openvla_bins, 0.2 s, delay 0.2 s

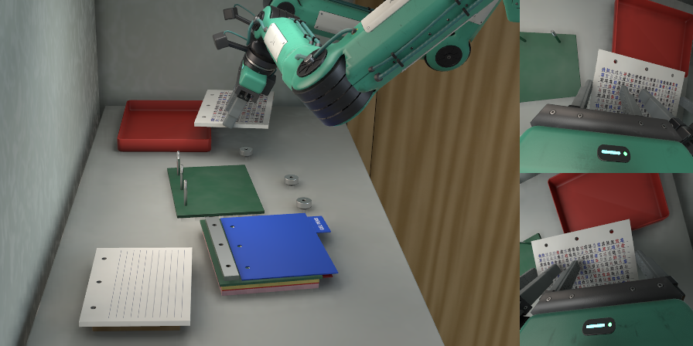R -49 -173 1863, -45 83 33, 8 -33 94, 106. L -58 -119 1741, -44 74 51, 6 -54 84, 52. Base. Camera 668, 3 -92 -39

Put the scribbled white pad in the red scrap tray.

128 128 128 128 128 128 241 128 128 128 128 128 128 116 128 128 128
